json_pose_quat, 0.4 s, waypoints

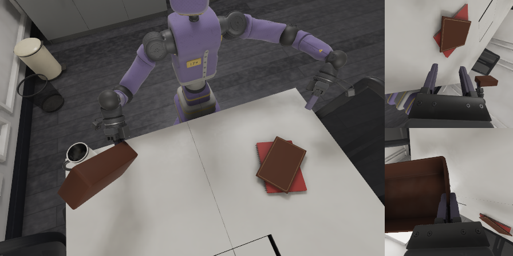R 411 -381 200, 72 -13 -68, -55 50 -67, 5. L 441 325 158, 46 -57 -68, 43 -53 73, 42. Camera 744 -194 826, -48 9 -87, 31 95 -7
{"right": {"position": [0.411, -0.381, 0.200], "rotation": [0.313, -0.435, 0.807, -0.248], "gripper": 0.005}, "left": {"position": [0.441, 0.325, 0.158], "rotation": [0.376, 0.863, 0.310, 0.135], "gripper": 0.042}}

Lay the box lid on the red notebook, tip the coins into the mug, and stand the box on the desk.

{"right": {"position": [0.444, -0.332, 0.193], "rotation": [0.218, -0.611, 0.728, -0.222], "gripper": 0.000}, "left": {"position": [0.441, 0.324, 0.159], "rotation": [0.376, 0.863, 0.310, 0.134]}}
